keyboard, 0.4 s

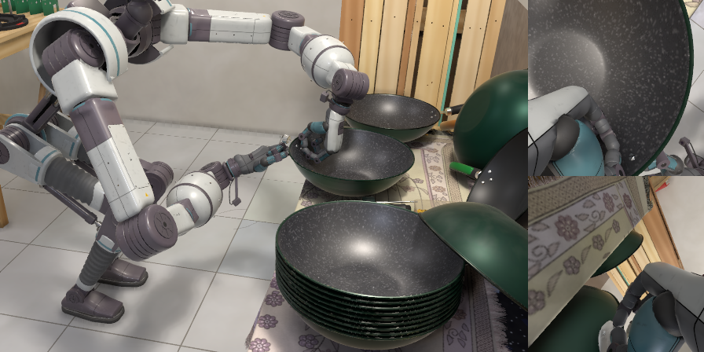R 88 738 1594, 76 -49 -43, 48 -3 88, 0, tips 24 46 133, 28 68 136, 8 55 79. L 131 723 1582, -73 55 41, -43 -83 35, 0, tips 24 -49 133, 28 -66 135, 9 -54 85. Base. Camera 1347, 1 46 89, 100 -2 0

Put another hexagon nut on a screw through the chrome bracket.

R> d17 r12 s2 k1 l1
